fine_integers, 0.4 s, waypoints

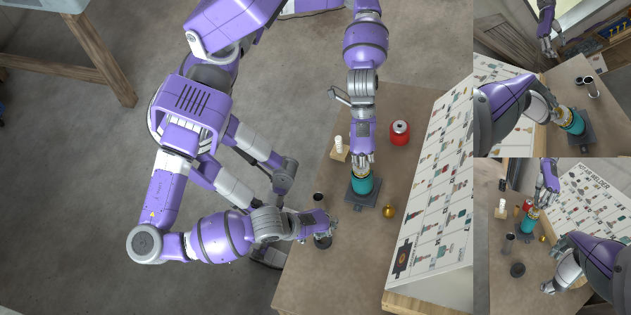R 382 -293 183, 1 0 -100, 71 71 1, 58, tips 15 10 124, 24 84 126, 6 83 125, -10 40 66. L 432 -51 179, 0 -1 -100, -24 97 -2, 6, tips 16 -37 124, 24 -57 126, 6 -57 126, -10 -41 66. Base. Camera 709 -817 1527, -38 42 -82, 91 35 -23
38157,-29275,18330,12011,28952,38,5848,1488,991,12430,2362,8370,12566,637,8310,12490,-1000,4042,6602,43213,-5073,17932,-3846,31157,-237,590,1550,-3651,12416,2369,-5745,12573,586,-5736,12553,-981,-4069,6592,0,0,0

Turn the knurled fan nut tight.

38184,-29292,18283,12011,28952,26,5849,1496,1000,12432,2359,8387,12566,633,8322,12490,-1003,4027,6533,43226,-5157,17880,-14912,27497,-299,596,1557,-3641,12417,2369,-5738,12573,665,-5813,12555,-980,-4069,6601,-10,19,0
